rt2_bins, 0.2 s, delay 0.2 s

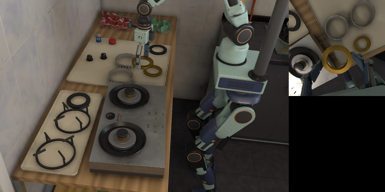R 459 70 971, 0 0 -100, -20 -98 0, 106. Base. Camera 302 1352 1785, 8 -78 -62, -99 -14 5

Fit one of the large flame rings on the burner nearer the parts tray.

0 135 170 128 129 128 146 75 128 128 128
